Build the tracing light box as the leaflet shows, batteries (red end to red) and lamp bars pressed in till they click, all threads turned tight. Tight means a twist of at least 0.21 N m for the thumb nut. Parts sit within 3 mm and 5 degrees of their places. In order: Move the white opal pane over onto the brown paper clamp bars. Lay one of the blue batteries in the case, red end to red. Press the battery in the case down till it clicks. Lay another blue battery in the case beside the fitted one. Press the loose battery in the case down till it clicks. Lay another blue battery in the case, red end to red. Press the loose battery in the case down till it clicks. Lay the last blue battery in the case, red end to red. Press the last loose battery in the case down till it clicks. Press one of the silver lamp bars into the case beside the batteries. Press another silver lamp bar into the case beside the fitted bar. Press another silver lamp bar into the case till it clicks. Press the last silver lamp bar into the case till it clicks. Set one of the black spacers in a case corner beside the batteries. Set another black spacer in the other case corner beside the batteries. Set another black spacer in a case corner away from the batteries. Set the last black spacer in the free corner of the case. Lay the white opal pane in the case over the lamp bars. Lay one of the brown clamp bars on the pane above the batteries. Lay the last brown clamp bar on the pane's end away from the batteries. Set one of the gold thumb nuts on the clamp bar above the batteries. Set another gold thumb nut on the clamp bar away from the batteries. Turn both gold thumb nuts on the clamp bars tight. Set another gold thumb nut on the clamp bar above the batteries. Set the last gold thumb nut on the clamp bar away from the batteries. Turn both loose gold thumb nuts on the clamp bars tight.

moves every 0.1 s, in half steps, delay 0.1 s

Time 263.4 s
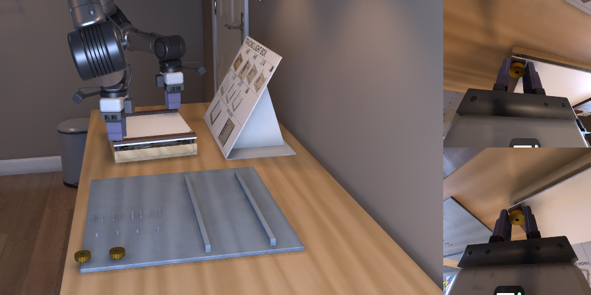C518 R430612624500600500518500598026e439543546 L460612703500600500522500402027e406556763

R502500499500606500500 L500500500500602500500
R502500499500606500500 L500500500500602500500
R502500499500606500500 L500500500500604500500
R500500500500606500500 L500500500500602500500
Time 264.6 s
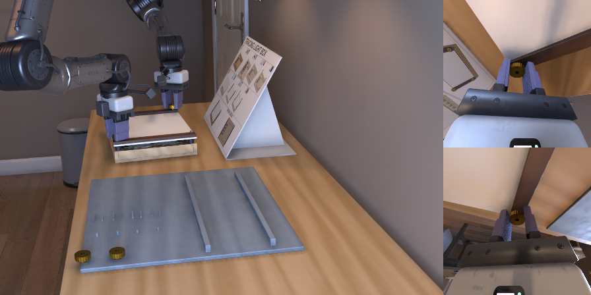C518 R430612624500600500551500414026e393551553 L460612702500600499415500553027e436536775

R500500500500604500500e423504544 L501500502500602500500
R500498500500606500500 L501500502502604499500
R498498501500606500500 L501500502502604499500
R498498501500606500500 L500500500500602500500
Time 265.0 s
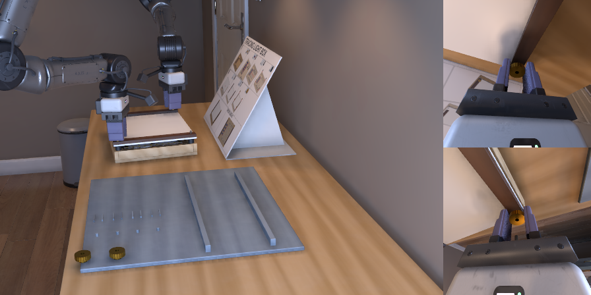C518 R430612624500600500476500403026e376551564 L460612703500600500475500597027e445529774

R498498501500606500500 L500498500500602500500
R498498501500604500500e428494589 L500498500500602500500e553460483
R498498501500606500500 L500498500500604500500
R500498500500606500500 L500498500500604500500
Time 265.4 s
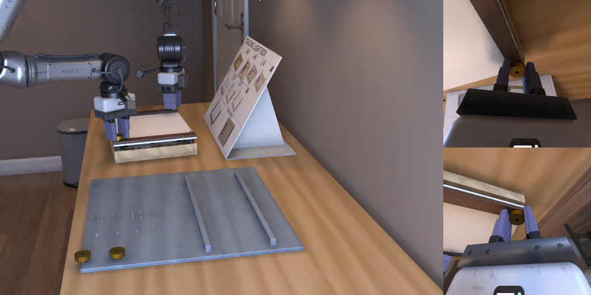C518 R430612624500600500415500447026e361550584 L460612703500600500547500588027e455521771

R501498502500606500500e450484614 L500498500500604500500
R500498500500598500510 L500498500500596500510
R500498500500560500500 L500498500500560500509
R500498500500522500500
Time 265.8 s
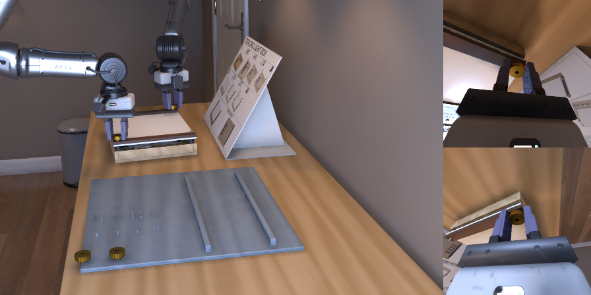C518 R430612624500600500400500508026e353547602 L460612703500600500589500545027e463515767

hold
hold
L502500499
R501500502500492500500 L502500499500494500500
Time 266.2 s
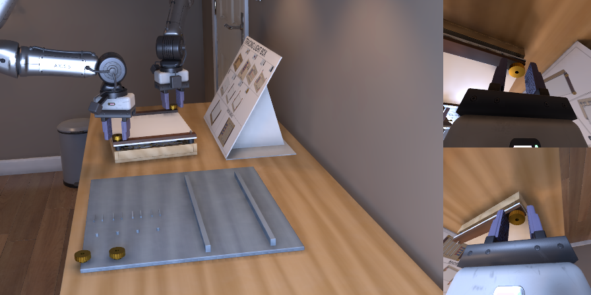C518 R430612624500600500401500511036e352547605 L460612703500600500591500542036e464514766

R501500502500456500500e515510445 L502500499500458500500
R501500502500414500500 L499500498500418500500
R499500498500394500500 L498502497500398500500
R500500500500390500500e559516381 L499500498500394500500
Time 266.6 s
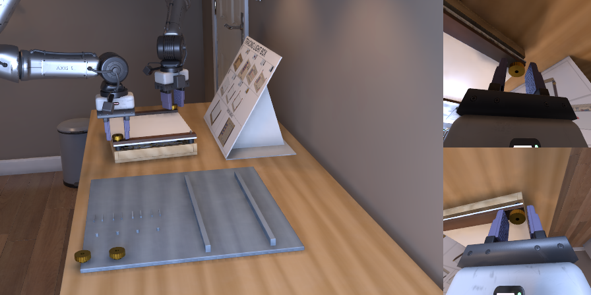C518 R430612624500600500408500461036e358549589 L460612702499600500561501579036e457520770

R500500500500390500500 L501500502502392499500
R502500499500390500500 L501500502502394499500
R500500500501390502500 L500500500500394500500
R500500500501392502500e589500416 L500500500500394500500
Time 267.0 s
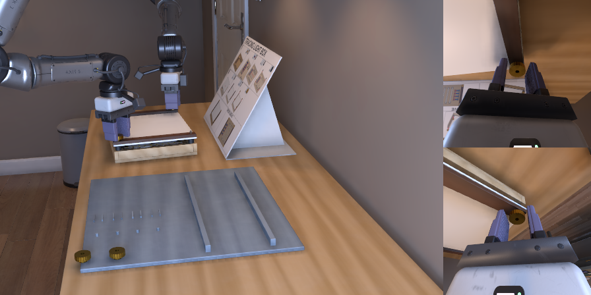C518 R430612624500600500464500407036e373551567 L460612703500600500487500599036e447528774

R500500500500392500500 L500500500500394500500
R500500500500392500500 L500502500500394500500
R501500502501390502500 L498502501500394500500
R501500502501392502500 L500500500502394499500
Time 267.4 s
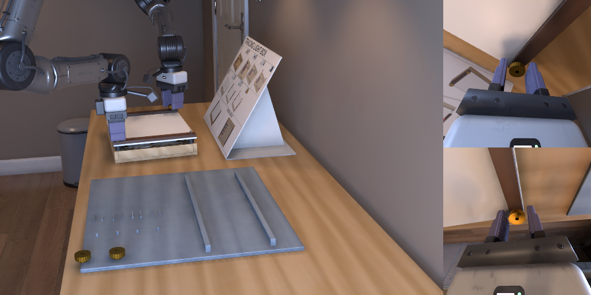C518 R430612624500600500533500406036e387551556 L460612703499600500427500569036e440533775

R500500500500392500500 L502500499502394499500
R500500500500390500500 L499500498500394500500
R500500500498392501500 L500500500500396500500
R502500499500392500500 L500500500500396500500
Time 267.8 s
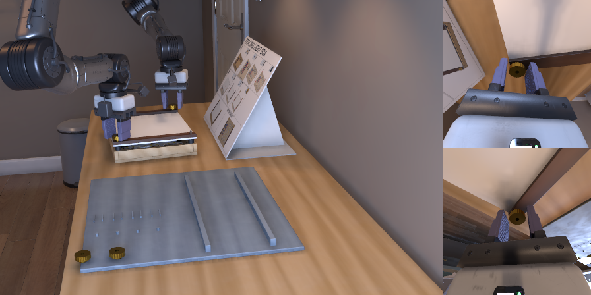C518 R430612624500600500595499468036e409549547 L460612703500600500401500489036e428542774

R500500500501392502500 L500500500500394500500
R500500500500390500500 L499500498500394500500e459528487
R500500500500390500500 L500500500502394499500
R501500502500392500500 L500500500502394499500
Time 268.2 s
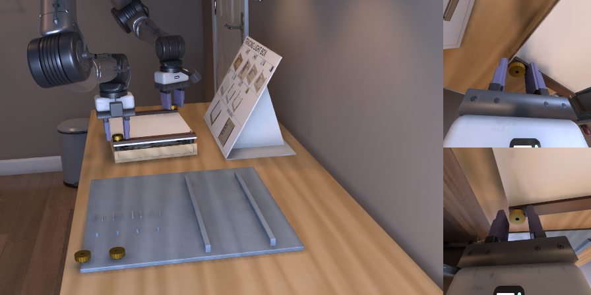C518 R430612624501600500593499537036e420547545 L460612703500600500430500429036e421547772

R500500500498392501500 L499502498500394500500
R500500500498390501500 L500500500500394500500
R500500500500390500500 L501500502500394500500
R500500500500392500500 L500500500500396500500e455526467
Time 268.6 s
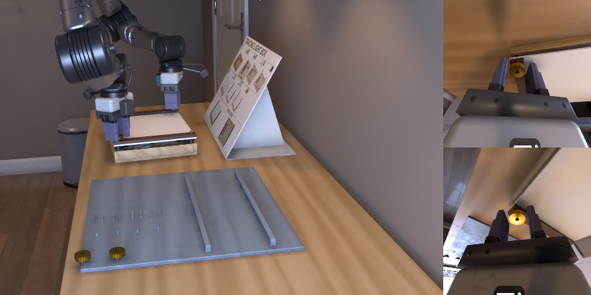C518 R430612624500600500529500596036e436544546 L460612703500600500510500401036e408555765

R500500500501392502500 L499502498502394499500
R501500502501398502500 L500500500502402499500
R500500500500434500500 L499500498500436500500
hold
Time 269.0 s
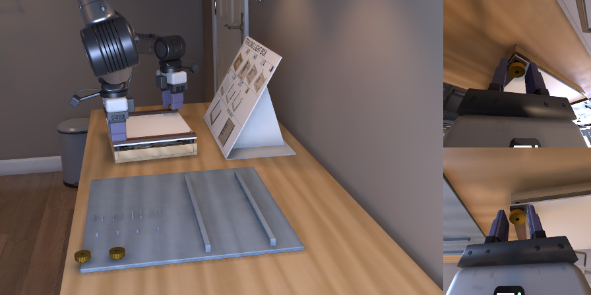C518 R430612624500600500463500593036e446541548 L460612702500600500569500427036e399560757

hold
R501500502500500500464 L501500502500502500464
hold
L500500500
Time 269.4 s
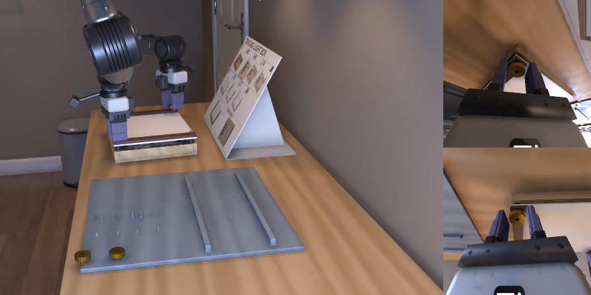C518 R430612624500600500461500592036e446541548 L460612703500600500569500428035e399560757

hold
hold
hold
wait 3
R500498500500544500500 L500500500500540500500e523488522
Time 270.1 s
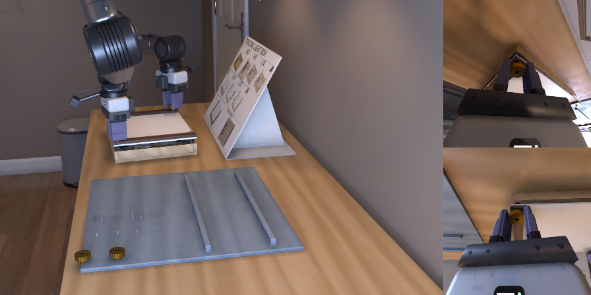C518 R430612624500600500461500592026e446541548 L460612703500600500569500428027e399560757

R500498500500586500500 L500500500500582500500
R500498500500604500500 L500500500500600500500
R500498500500604500500 L500500500500602500500
R500498500500606500500 L500500500500602500500
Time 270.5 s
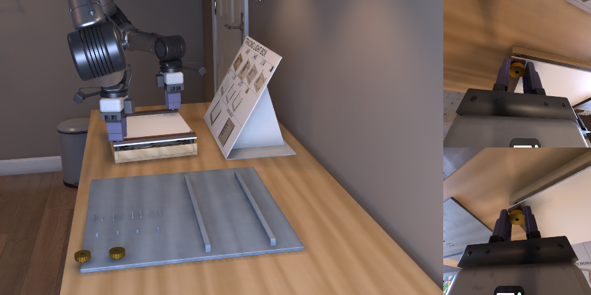C518 R430612624500600500529500596026e435544546 L460612703500600500511500401027e408555765

R500498500500604500500 L500500500500602500500e549468532
R500498500500604500500 L500500500500602500500
R500498500500606500500 L500500500500600500500
R500498500500606500500 L500500500500600500500
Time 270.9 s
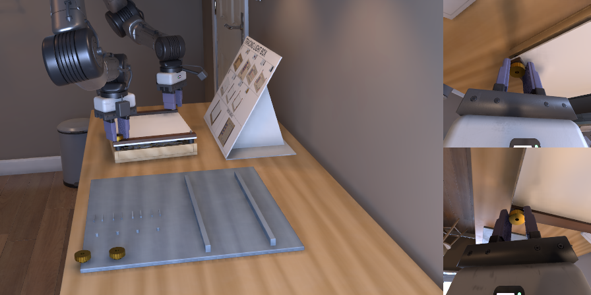C518 R430612624500600500587500549026e423546545 L460612702500600500441500419027e418549770

R500498500500606500500 L500500500500602500500
R500498500500604500500 L500500500500602500500
R500498500500604500500 L500500500500600500500
R500498500500604500500e436508513 L500500500500602500500
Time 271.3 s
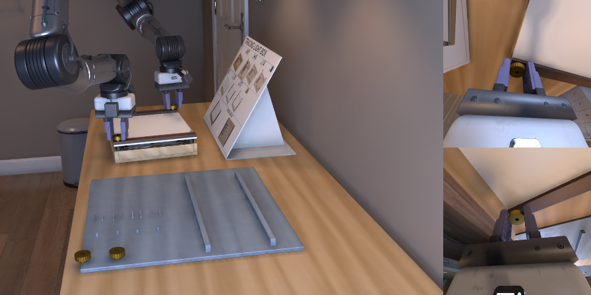C518 R430612624500600500599500484026e413548546 L460612702500600500404500472027e425544773

R500498500500604500500 L501500502500602500500
R500498500500606500500 L501498502500600500500
R498498501500606500500 L501498502500600500500e548466505
R498498501500604500500 L501498502500602500500
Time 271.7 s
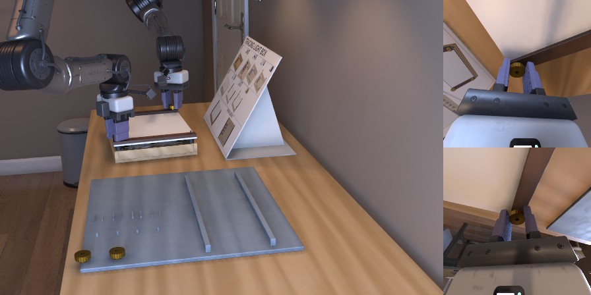C518 R430612624500600500551500414026e394550552 L460612702500600500415500553027e436536775

R498498501500604500500 L501498502500602500500
R500498500500604500500 L501498502500600500500
R500498500499606498500 L501498502500602500500
R500498500499606498500e420500569 L500498500500602500500
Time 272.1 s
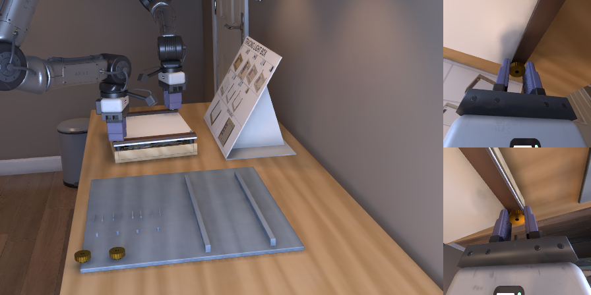C518 R430612624500600500478500402026e377551564 L460612703500600500472500596026e445529774

R500498500500608500500 L499498498500604500500
R500498500500608500500 L500498500500604500500
R498498501500602500500 L500498500500598500500
R498498501499564498500 L500498500500564500500
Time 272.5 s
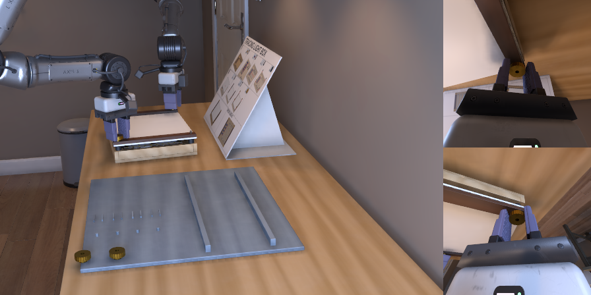C518 R430612624499600500417500444027e361550582 L460612703500600500543500590027e454522772

hold
R500500500500506500500 L500500500500506500500
hold
hold
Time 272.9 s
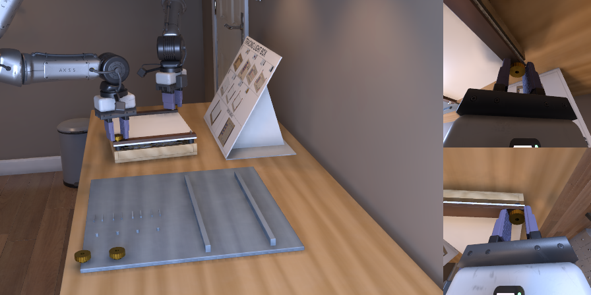C518 R430612624500600500412500453027e360550585 L460612703500600500552500585026e455521771

R500500500500500500510 L500500500500500500510
R500500500500500500509
hold
hold
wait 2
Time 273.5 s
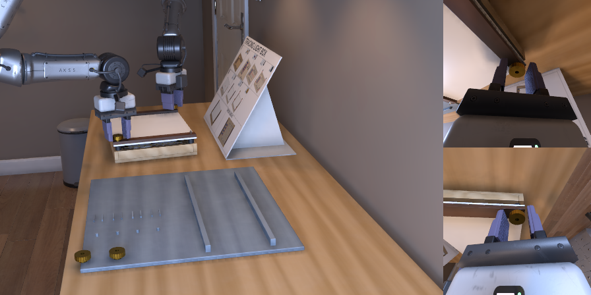C518 R430612624500600500411500453036e360550585 L460612703500600500552500585036e455521771

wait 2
R502480496e500496490 L500480500
R503462485e498492481 L500462503
R508462453500502500500e497486461 L502448519500494500500
R513474420 L497448541500486500500
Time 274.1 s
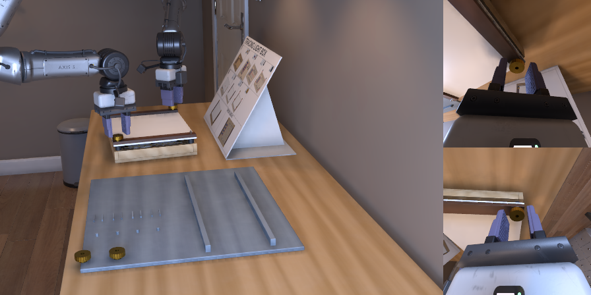C518 R430607622500600500411500454036e359548581 L460607703500600500552500586036e455517774

R515486401 L495460568500476500500
R517496397 L493476587500468500500
R516500395 L492484599500464500500
R518500394500502500500e509468428 L492484599500464500500
